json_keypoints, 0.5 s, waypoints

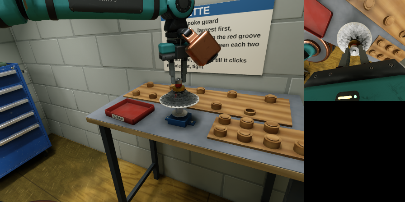R 750 0 167, 0 0 -100, 98 -18 0, 26. Base. Camera 473 -503 351, 30 86 -41, 93 -37 -10
{"arm": {"points": [750.3, -0.1, 286.7, 727.7, 4.0, 166.7, 773.0, -4.2, 166.7]}, "base": [0.0, 0.0, 0.000]}

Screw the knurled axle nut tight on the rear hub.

{"arm": {"points": [750.6, 0.2, 286.4, 733.1, 2.0, 166.5, 767.8, -1.6, 166.4]}, "base": [-0.2, 0.0, 0.000]}
